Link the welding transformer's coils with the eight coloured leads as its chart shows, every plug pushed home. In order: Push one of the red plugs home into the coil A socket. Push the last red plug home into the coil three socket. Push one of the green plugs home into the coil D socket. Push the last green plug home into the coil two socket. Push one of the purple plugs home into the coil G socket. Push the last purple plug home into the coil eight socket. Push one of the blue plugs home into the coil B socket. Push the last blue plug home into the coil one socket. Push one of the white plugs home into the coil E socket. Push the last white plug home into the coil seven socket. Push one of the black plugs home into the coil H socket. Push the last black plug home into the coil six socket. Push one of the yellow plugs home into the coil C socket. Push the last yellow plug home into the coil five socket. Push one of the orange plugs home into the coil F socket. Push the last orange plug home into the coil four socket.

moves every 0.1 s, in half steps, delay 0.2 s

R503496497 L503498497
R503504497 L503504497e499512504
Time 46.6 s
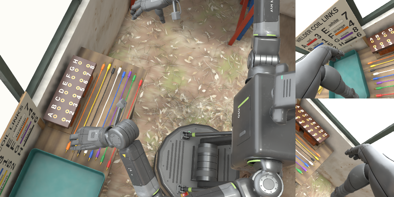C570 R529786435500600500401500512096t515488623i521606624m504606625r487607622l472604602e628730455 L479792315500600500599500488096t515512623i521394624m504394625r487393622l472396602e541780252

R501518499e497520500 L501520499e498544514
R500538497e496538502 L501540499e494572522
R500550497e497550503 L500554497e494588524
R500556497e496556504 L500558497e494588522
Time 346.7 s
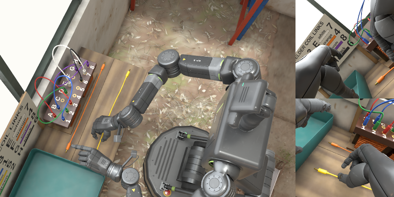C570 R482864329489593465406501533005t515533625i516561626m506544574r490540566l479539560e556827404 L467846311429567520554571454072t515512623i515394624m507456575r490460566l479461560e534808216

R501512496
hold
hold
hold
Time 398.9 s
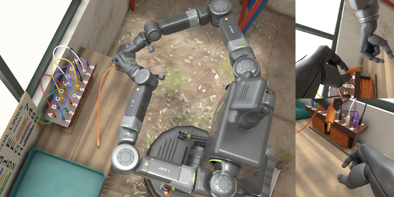C570 R506860415493590457401487490008t515530624i515563625m507543575r490540566l478539559e608805458 L498826401445582512511521403000t515464624i516446626m507456566r490458559l478460553e508788295

R472484462520470507500 L440492468487526526500e494472459
R474484463519472506500 L435494468487526526500e495470461
R478486467517476505500 L436494470487528526500
R484492475514482505500 L439498469489526525500
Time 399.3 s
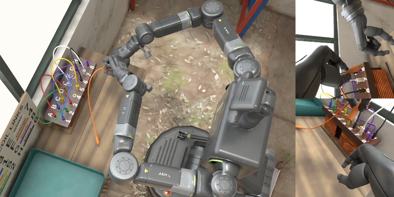C570 R501858408496595469406485468008t515530624i515563625m507543575r490540566l478539559e598805456 L485824396433573516489512401000t515464624i516446626m507456566r490458559l478460553e506782287

R489492485510488504500 L447496472490522523500i501506498l501500501
L458496478492518517500
L474496484495512512500
R503498497 L488498492
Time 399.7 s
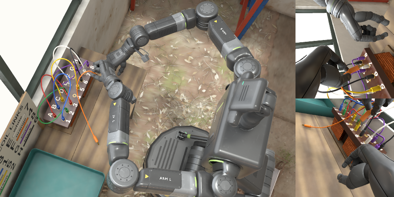C570 R498857405496597476410486458008t515530624i515563625m507543575r490540566l478539559e594805454 L474823391426563522473502404000t515464624i516446626m507456566r490458559l479460554e506778281

L498498496499502501500
hold
hold
L498486517
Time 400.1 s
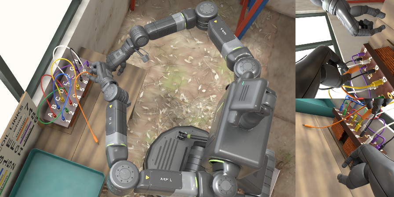C570 R498857405496597476410486458008t515530624i515563625m507543575r490540566l478539559e594805454 L472823390425562524470500405000t515464624i516446626m507456566r490458559l479460554e506777280

L492476536
L474478541
L456490528
L446496519
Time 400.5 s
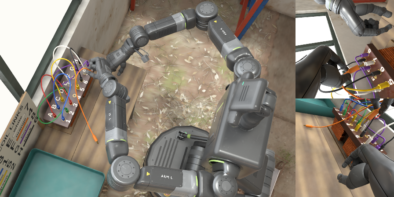C570 R498857405496597476410486458008t515530624i515563625m507543575r490540566l478539559e594805454 L470820396425562523470500405000t515464624i516446626m507456566r490458559l479460554e507775286

L443496516
L446496516e508498542
L448498516e509502541
L462510512
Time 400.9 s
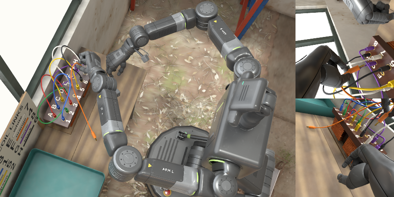C570 R498857405496597476410486458008t515530624i515563625m507543575r490540566l478539559e594805454 L458820401425562523470500405000t515464624i516446626m507456566r490458559l479460554e508775293

L479526505
L492540500
L497542497
L501544496
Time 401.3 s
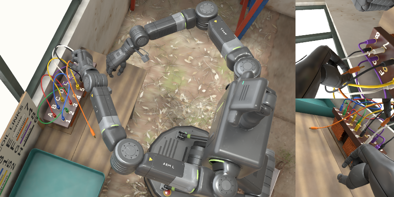C570 R498857405496597476410486459008t515530624i515563625m507543575r490540566l478539559e594805454 L453825402425562524470500405000t515464624i516446626m507456566r490458559l479460554e509778297

L504542496
L505534488
L506522478t500492498i501507498
L507512471t500491497i501508497m500500499r500500499l500500499
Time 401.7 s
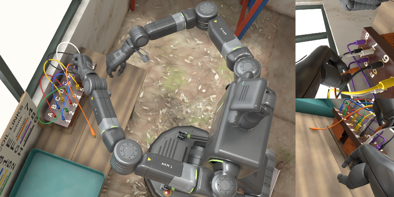C570 R498857405496597476410486458008t515530624i515563625m507543575r490540566l478539559e594805454 L453833402425562523470500405000t515464624i516446626m507456566r490458559l479460554e509783297

L508508473t501490497i502510497m500499498r500500498l500499498
L506504481t501489497i502511496r500499497
Lt501488496i502512495m500499498l500499498
Li502513495m500500498
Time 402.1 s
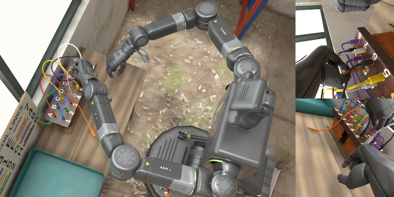C570 R498857405496597476410486458008t515530624i515563625m507543575r490540566l478539559e594805454 L454835397425562524470500405000t515463624i516446626m507455565r490458558l478459552e507784292

Lt501488496
hold
L500500494503500500500
L493500493507500498500
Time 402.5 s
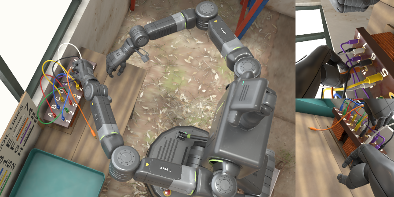C570 R498857405496597476410486459008t515530624i515563625m507543575r490540566l478539559e594805454 L454835397425562524470500405000t515462624i516446626m507455563r490457556l478458551e507784292

L490502493511500497500
L488502492514500496500e497510495
L493504493511500497500
L496506496
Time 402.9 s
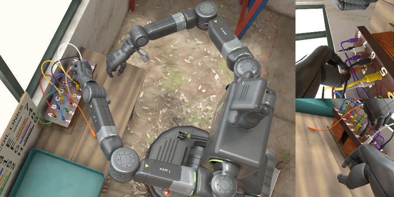C570 R498857405496597476410486458008t515530624i515563625m507543575r490540566l478539559e594805454 L452835397426562527470507405000t515462624i516446626m507455563r490457556l478458551e507786291

L500506497503500500500
L501508499t501492498i502510497r500500499
L503508497t501493498i501508497m500500501r499500500
Lt502492498i502510497
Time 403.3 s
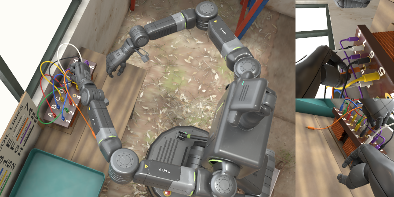C570 R498857405496597476410486458008t515530624i515563625m507543575r490540566l478539559e594805454 L451837397427561529471510405000t514462624i516446626m507455563r490457556l478458551e507787290

Lt502491497i502512496
Lt502489497i502513496m500500499
Lt502488496i502514495
L503502497r500500499
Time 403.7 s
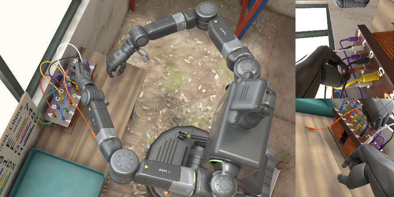C570 R498857405496597476410486458008t515530624i515563625m507543575r490540566l478539559e594805454 L451837397426561529471510405000t514462624i516445626m507455564r489457556l478458551e507787291

L503494497i503515494
L503486497
L503484497
Lt502491498i501511497
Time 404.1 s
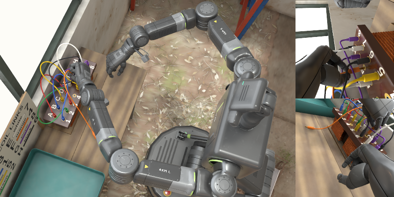C570 R498857405496597476410486458008t515530624i515563625m507543575r490540566l478539559e594805454 L451836397427562529471510405000t514462624i517446626m507455563r489457556l478458551e507786291

Lt501494499i500507498m500500501r500500501l501500501
Lm500500502r500500502l501501502
Lt501492498i501509498m500501503r500501502
Lr500501502
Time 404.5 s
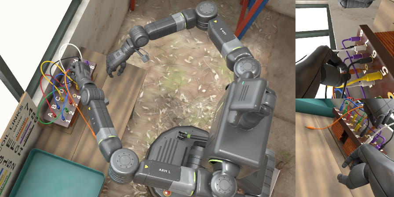C570 R498857405496597476410486458008t515530624i515563625m507543575r490540566l478539559e594805454 L451835397427562529471510405000t514464625i517447626m507455564r490457557l478459552e507786290

hold
L507498498503502500500
L508500500507502498500
L508504500
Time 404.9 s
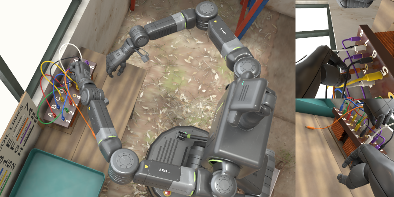C570 R498857405496597476410486458008t515530624i515563625m507543575r490540566l478539559e594805454 L451835397427561529470510405000t514463625i516446626m507456566r490458559l478459553e507786290

L504508498
L504508498
L504508498
Lt502490497i502510497m500500501l500500501
